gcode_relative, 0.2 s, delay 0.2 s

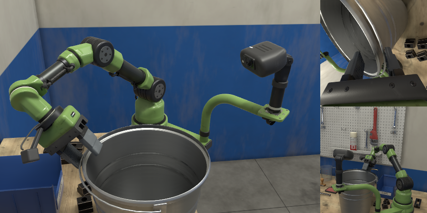R 336 93 262, -36 55 -75, 42 -63 -66, 46. Camera 700 564 683, -71 -53 -46, -61 80 2

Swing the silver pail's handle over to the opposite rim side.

G91 G1 X0.1 Y-0.1 Z-4.2 A0.9 B1.4 C0.0 S45.8
